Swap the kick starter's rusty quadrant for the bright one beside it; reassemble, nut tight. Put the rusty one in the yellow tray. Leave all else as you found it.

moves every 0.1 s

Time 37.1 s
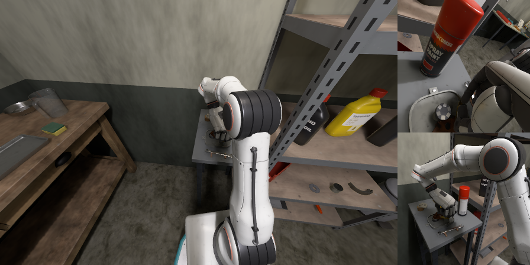C545 R538639382499600500563500422000t525550654i526578657m509562604r486557593l470556583e532542310

R500499500501454500500t501507497i502493495r500500496
R500498499500453499500t501508497i502491496m500500495r500500496l501501496
R499498500500452499500m500500495r500500496l501501497
R500498500501453499500r500500496l501501497
R500498499501452499500m500500496r500501496l500501497
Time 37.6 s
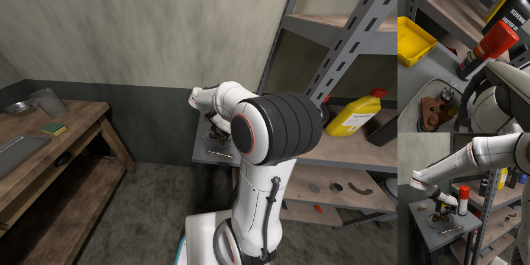C545 R538639383499600499600501500000t525550655i527578657m510562596r486557586l470557577e532533290

R500498499501452499500m500500496r500501496l500501497
R500498499501453500500
R500498499501453500500m500501496r499501496l500501497
R500497499502455500500
R500497498502457500500i501492496
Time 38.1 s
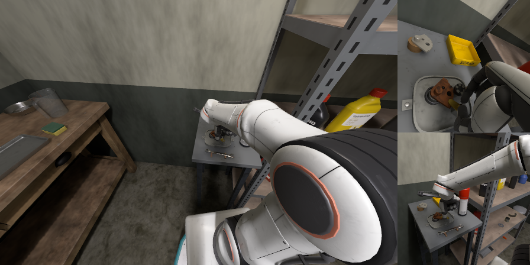C545 R537639383500600499564501576000t525550655i527578658m510563590r486558581l469559573e539530266

R500497499502468500500t500504498i500496498m500500501r500501500
R501497499502482500500t500499500i500500499m500499502r501500502l500499502
R501498499501497500500i500501500
R501499498501509501500t500498500i501502500
R500500499500522501500t500497500i500503500l501500500
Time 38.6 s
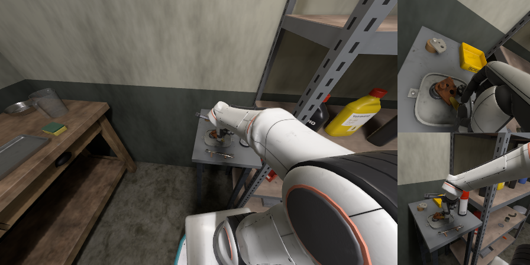C545 R538639382499600500554500584000t525549655i527579658m510562592r487558583l469558575e540530260

R501500500500535500500t500496500i500504500
R500500501499543500500t500499500i499504500m500500502r499499502l501500501
R500501500499545500500t500501500i499504500m500500507r499498504l501498504
R500501499499547500500t500502500m499500509r500497505l501496504
R500501499498547500500i499501499m499500509r500498504l501497504
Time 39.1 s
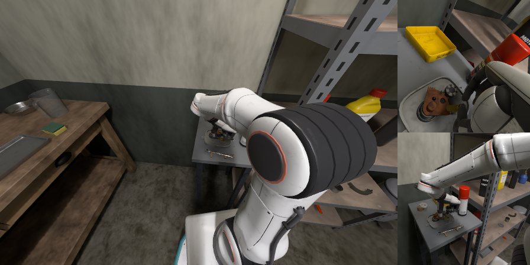C545 R538639382499600502599501517004t525548655i526585657m509561600r486556587l470555579e535531278

R500501500498546500500m499500506r500500503l500498504
R501502499498546500500t499501500r500500503
R501502499498546501500i500499500m500501502r500500503
R500501499498546501500r500500503l501501502
R501501499498546501500
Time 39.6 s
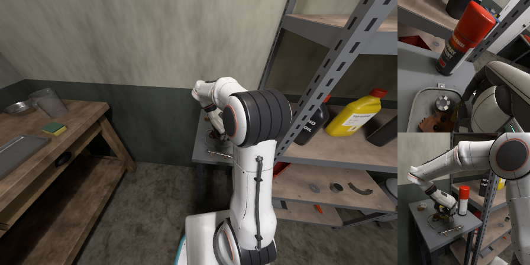C545 R538639382500600501576500435003t524549655i525585657m509562605r486556592l470554583e530538302

R501501499499546501500m500500501r500501502
R501501499499536501500t500505500i500495500l500501502
R500500499499517501500
R500500498499503501500i500494500r499501501
R501499498500498501500t500499499i501494499
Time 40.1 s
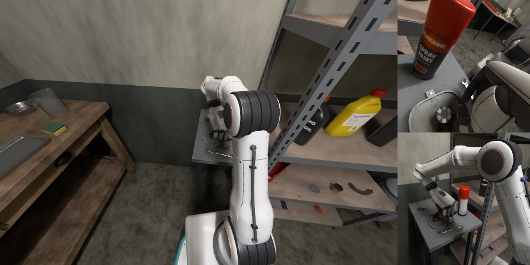C545 R538639382500600500544500410000t524552656i526580657m509561605r486557594l470556585e533543312

R501500499500496501500t500499499i501494499
R501500499500495501500t500501499i500499499
R500500499500485500500t501505498i501497498m500500499r500500498l500500498
R500500500501468500500t501508497i501495497m500500495r500500496l501500496
R500499499501457500500t501509496i501493496r500500496
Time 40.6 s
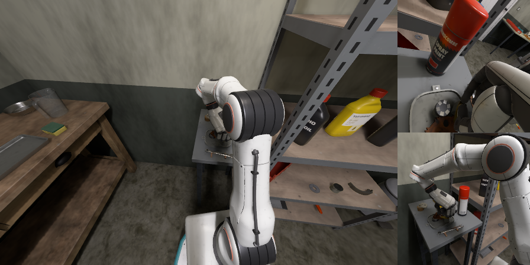C545 R538639382499600500572501431000t525551655i526579657m509562602r486557591l470556582e531541308

R501499499500454499500i501492496m500500495r500500496l501501496
R500499499500454499500t501509496m500500496r500500496l501501496
R500498499501454499500m500500496r500501496
R500498499501453499500m500500496r500501496l500501497
R500498499501453499500m500500496r500501496l500501497
